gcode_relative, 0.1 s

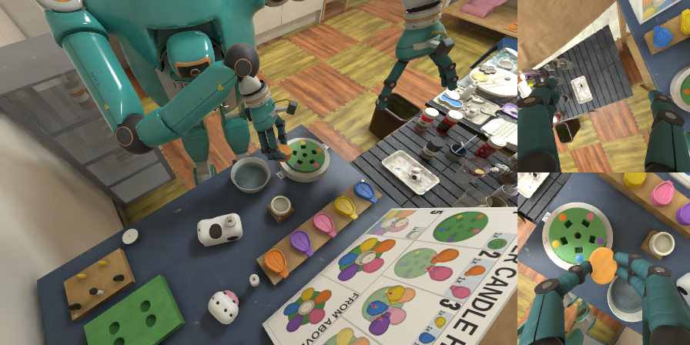R 355 176 90, 28 31 -91, 85 -52 9, 32, tips 0 -25 146, 12 23 147, -12 24 147. L 366 495 206, 32 23 -92, -8 -96 -27, 126, tips 0 75 145, 12 -74 147, -12 -74 147. Base. Camera 732 45 568, -55 10 -83, 23 97 -4

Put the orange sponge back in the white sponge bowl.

T1 G91 G1 X8.8 Y-26.1 Z-0.4 A0.3 B0.3 C2.0 S16.3
